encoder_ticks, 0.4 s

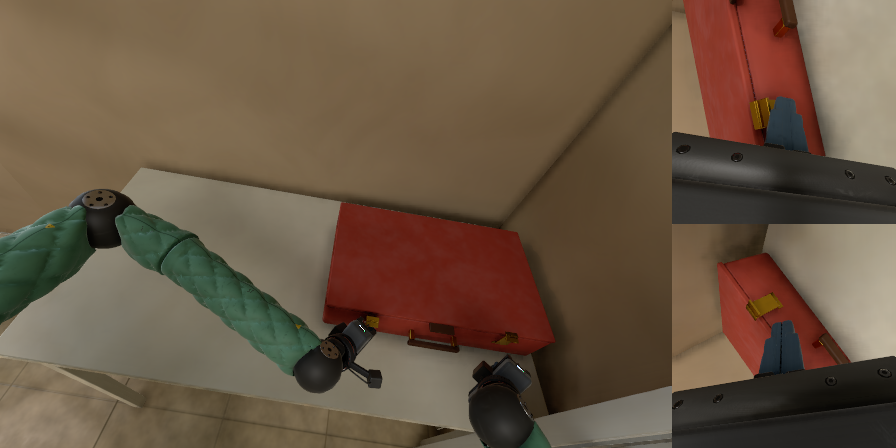R joints 107 95 -115 123 -142 62 -18, 654 -659 148, 65 -36 -67, -58 33 -74, 0. L joints 83 -1 -100 103 25 -72 -3, 660 -383 99, 69 -42 -58, -50 30 -81, 0. Torso joints 603. Base. Camera 357 -304 799, 64 10 -76, 30 -95 12
3265,3132,736,3452,434,2757,1847,0,2988,2037,915,3222,2335,1223,2015,0,603,0,0,2048

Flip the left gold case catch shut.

3265,3132,736,3452,434,2757,1847,5,2990,2038,916,3220,2340,1225,2010,1,603,0,0,2048
